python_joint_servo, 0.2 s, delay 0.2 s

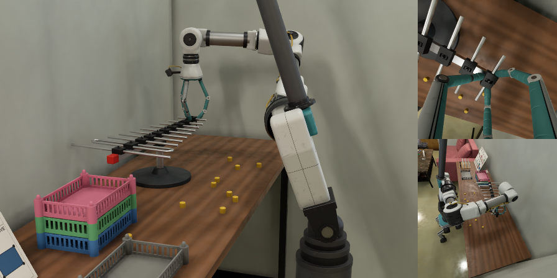R joints 30 118 -6 97 -62 92 -69, 468 -490 168, 0 0 -100, -31 -95 0, 28, tips 0 -13 197, 20 12 199, -20 12 199. Torso joints 127. Base. Camera 140 1525 597, 13 -96 -24, -99 -13 0
arm.servo_j([0.527, 2.064, -0.104, 1.696, -1.085, 1.614, -1.196])
arm.gripper.move(0.028)
arm.move_thumb(0.000, -0.013, 0.197)
arm.move_index(0.020, 0.012, 0.199)
arm.move_middle(-0.020, 0.012, 0.199)
torso.move(0.127)
base.move(0.000, 0.000, 0.000)

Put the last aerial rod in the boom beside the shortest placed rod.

arm.servo_j([0.530, 2.055, -0.114, 1.705, -1.094, 1.605, -1.192])
arm.gripper.move(0.013)
arm.move_thumb(0.000, 0.002, 0.192)
arm.move_index(-0.008, 0.000, 0.188)
arm.move_middle(0.009, 0.001, 0.188)
